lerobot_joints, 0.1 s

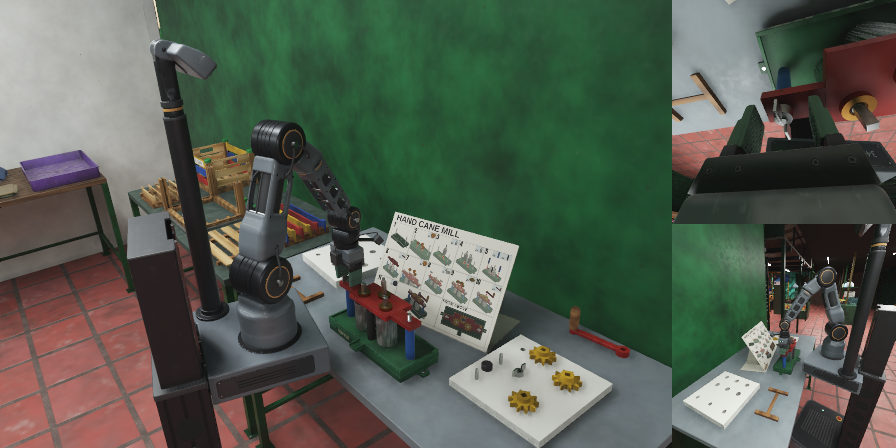R joints -31 13 135 0 32 17, 333 163 166, 0 0 -100, 24 -97 0, 56. Torso joints 577. Base. Camera -99 -1101 918, 28 87 -40, 94 -33 -7
{"j1.pos": -30.8, "j2.pos": 12.8, "j3.pos": 134.5, "j4.pos": 0.1, "j5.pos": 32.4, "j6.pos": 16.7, "grip.pos": 60, "t1.pos": 577.2, "forward.pos": 0.0, "left.pos": 0.0, "turn_left.pos": 0.0}

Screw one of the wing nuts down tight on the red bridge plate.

{"j1.pos": -31.1, "j2.pos": 12.9, "j3.pos": 134.4, "j4.pos": -0.7, "j5.pos": 32.5, "j6.pos": -10.9, "grip.pos": 60, "t1.pos": 577.2, "forward.pos": 0.0, "left.pos": 0.0, "turn_left.pos": 0.0}
